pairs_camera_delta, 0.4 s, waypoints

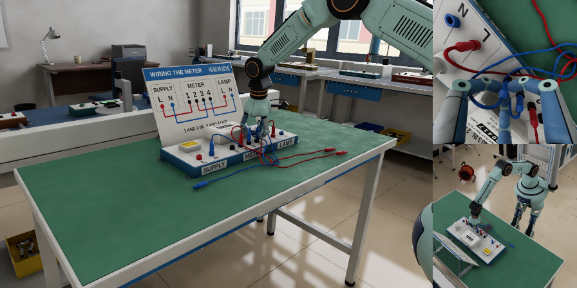R 145 -33 1126, 3 85 52, -54 46 -71, 9, tips 0 -14 132, 12 7 132, -10 5 132. Base. Camera 423, 2 -94 -35

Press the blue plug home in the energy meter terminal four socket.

position x=-1 y=-3 z=-1 grip=-9 thumb thumb_x=+0 thumb_y=+5 thumb_z=-3 index index_x=-7 index_y=-4 index_z=-5 middle middle_x=+7 middle_y=-3 middle_z=-4
